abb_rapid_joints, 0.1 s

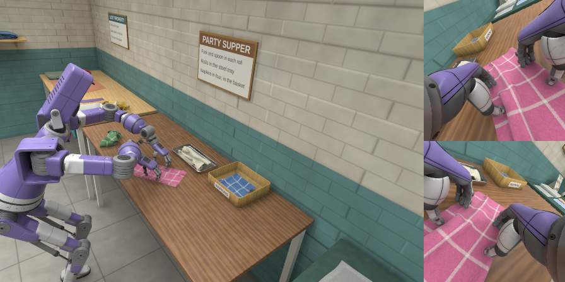R joints 117 17 -101 104 46 -93 123, 540 1 26, 9 9 -99, 86 -51 3, 58, tips 15 11 124, 21 84 126, 4 83 125, -13 83 122. L joints 119 41 -101 88 89 -37 10, 606 94 26, -6 -11 -99, -78 63 -3, 58, tips 15 -11 124, 21 -83 126, 4 -84 125, -13 -84 121. Torso joints 342. Base. Camera 391 -1283 937, 33 82 -46, 94 -33 7
T_ROB_R: MoveAbsJ [117.3,17.2,-101.0,103.6,45.7,-93.3,123.2], vmax, fine, tool0;
T_ROB_R: g_MoveTo 57.8;
T_ROB_R: Set_thumb [15.3,10.6,124.2];
T_ROB_R: Set_index [20.7,83.5,125.5];
T_ROB_R: Set_middle [3.8,83.3,125.1];
T_ROB_R: Set_ring [-12.8,83.4,121.9];
T_ROB_L: MoveAbsJ [118.7,41.4,-101.2,87.8,88.7,-37.1,9.8], vmax, fine, tool0;
T_ROB_L: g_MoveTo 57.8;
T_ROB_L: Set_thumb [15.0,-10.6,124.2];
T_ROB_L: Set_index [21.1,-83.4,125.6];
T_ROB_L: Set_middle [4.0,-83.5,125.4];
T_ROB_L: Set_ring [-12.6,-84.1,121.2];
Set_torso [342.0];
Set_base [0.0,0.0,0.0];

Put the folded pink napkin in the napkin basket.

T_ROB_R: MoveAbsJ [116.5,16.8,-101.4,103.1,44.9,-93.0,123.4], vmax, fine, tool0;
T_ROB_R: g_MoveTo 58.2;
T_ROB_R: Set_thumb [15.3,10.4,124.2];
T_ROB_R: Set_index [20.7,83.7,125.5];
T_ROB_R: Set_middle [3.9,83.4,125.1];
T_ROB_R: Set_ring [-12.7,83.3,121.9];
T_ROB_L: MoveAbsJ [117.9,41.2,-101.3,87.3,88.3,-36.6,9.7], vmax, fine, tool0;
T_ROB_L: g_MoveTo 58.2;
T_ROB_L: Set_thumb [15.0,-10.4,124.2];
T_ROB_L: Set_index [21.1,-83.6,125.6];
T_ROB_L: Set_middle [4.1,-83.7,125.4];
T_ROB_L: Set_ring [-12.5,-83.4,121.6];
